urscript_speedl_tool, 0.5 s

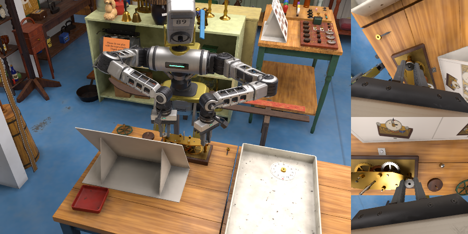R -53 960 1172, 0 100 0, -100 0 5, 22. L 129 960 1119, 0 100 0, -77 0 -64, 22. Base. Camera 1049, 0 59 80, 100 0 0

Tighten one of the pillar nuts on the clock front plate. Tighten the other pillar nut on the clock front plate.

speedl(in_tool([0.000, 0.000, 0.000, 0.00, 0.00, 0.76]), a=5) # right
rq_move(255) # right
speedl(in_tool([0.000, 0.000, 0.000, 0.00, 0.00, 0.74]), a=5) # left
rq_move(254) # left
set_base([0.000, 0.000, 0.000])
